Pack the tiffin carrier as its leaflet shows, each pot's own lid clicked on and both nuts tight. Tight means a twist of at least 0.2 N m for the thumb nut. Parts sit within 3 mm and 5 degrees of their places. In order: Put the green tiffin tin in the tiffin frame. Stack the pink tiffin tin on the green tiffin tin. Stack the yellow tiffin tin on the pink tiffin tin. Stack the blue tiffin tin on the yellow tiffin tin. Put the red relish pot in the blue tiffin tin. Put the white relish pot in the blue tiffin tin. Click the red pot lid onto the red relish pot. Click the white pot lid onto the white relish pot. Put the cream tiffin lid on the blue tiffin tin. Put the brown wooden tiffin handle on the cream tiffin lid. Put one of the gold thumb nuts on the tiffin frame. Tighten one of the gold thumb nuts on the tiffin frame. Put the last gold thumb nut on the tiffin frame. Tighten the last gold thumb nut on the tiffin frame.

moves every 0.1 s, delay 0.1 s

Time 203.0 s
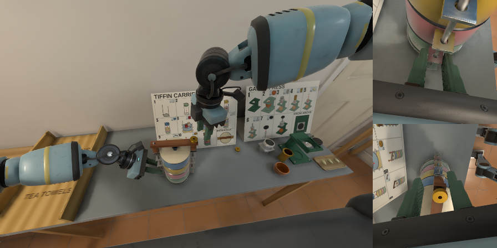C545 R509584321500600500541500409036e581506298 L467633315576564508510500401022e372564267 E493545

R538530517500484500500
R538530518501485500500
R538530518501485500503
R538529518500484500500e525526497
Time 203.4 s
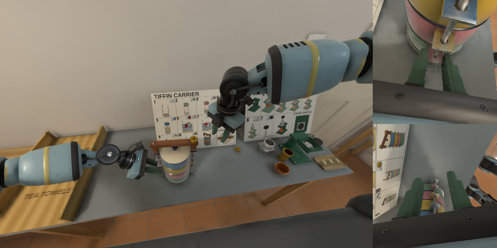C545 R528599329500600500564500423036e593515297 L466633315576564508510500401022e372564266 E493545

R539530518500484500500e528534496
R539530518501485500500e524531496
R539530518501485500500e518523494
R538530518501484499500e516523494
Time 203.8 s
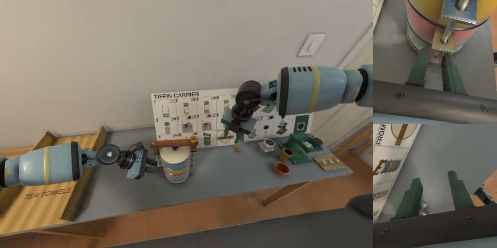C545 R545612337500600499580500440039e604528296 L466633315576564508510500400022e372564266 E493545

R536531518501485499500e515527494
R529535514500488500500e509526497
R519535509500492500500
R509523504
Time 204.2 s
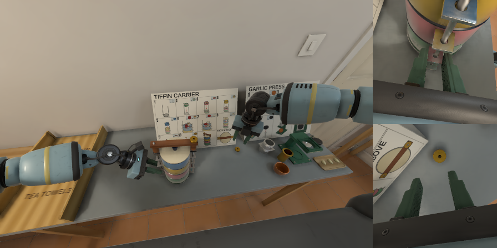C545 R561626344500600499591500458039e610539294 L466634315576564508510500401022e372565267 E493545

R503508501501499500500
R500500500
hold
hold
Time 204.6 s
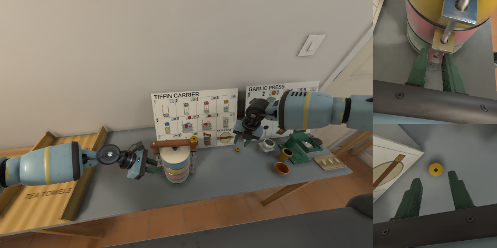C545 R563632345500600500592500462039e610543294 L467634315576565508510500401022e372564267 E493545

hold
R500516500500501500500
R500531499500501499500
R501532498
